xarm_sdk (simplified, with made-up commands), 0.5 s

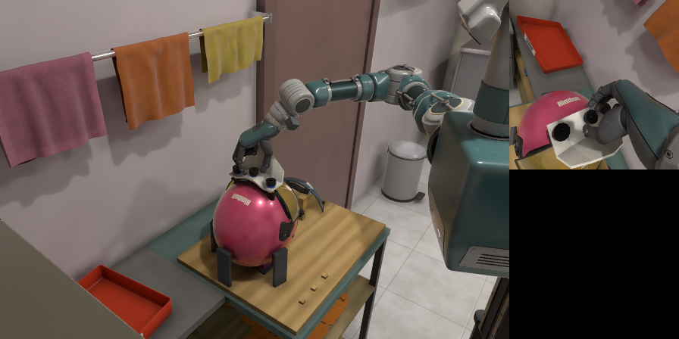R 493 -294 1095, 1 0 -100, 98 22 1, 33, tips 15 23 124, 24 70 126, 6 70 125, -10 40 65, -22 40 57. Base. Camera 308 642 1639, 17 -85 -50, -98 -19 0
arm.set_servo_cartesian([492.6, -294.4, 1095.4, 179.6, 0.2, 102.6])
arm.set_gripper_position(289)
arm.move_thumb(14.8, 22.7, 124.4)
arm.move_index(24.2, 70.4, 125.6)
arm.move_middle(5.9, 70.4, 125.1)
arm.move_ring(-9.6, 40.2, 65.2)
arm.move_little(-21.6, 39.7, 57.0)
base.move(0.0, 0.0, 0.0)

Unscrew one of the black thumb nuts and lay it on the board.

arm.set_servo_cartesian([491.8, -294.9, 1093.3, 179.6, 0.1, 104.5])
arm.set_gripper_position(63)
arm.move_thumb(15.4, 34.8, 123.0)
arm.move_index(23.2, 62.2, 125.7)
arm.move_middle(5.9, 63.2, 125.1)
arm.move_ring(-9.6, 40.1, 65.8)
arm.move_little(-20.7, 38.7, 59.5)
base.move(-0.1, -0.1, 0.0)
